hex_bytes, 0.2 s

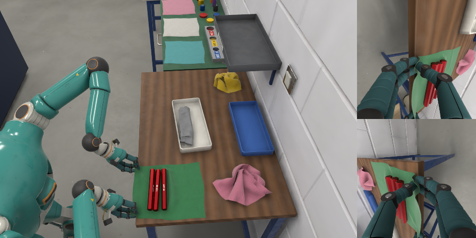R -181 1029 464, 60 80 4, -79 60 -6, 0, tips 0 -6 146, 12 6 148, -12 7 148. L -194 1028 664, 61 79 4, 79 -61 4, 0, tips 0 6 146, 12 -6 148, -12 -4 147. Base. Camera 1045, -1 74 68, 100 1 0

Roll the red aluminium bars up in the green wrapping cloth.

8027A07AF7AD7FC802FFF80080080080080080080080080080A88F7AB84D803806FFF800800800800800800800800800800800800
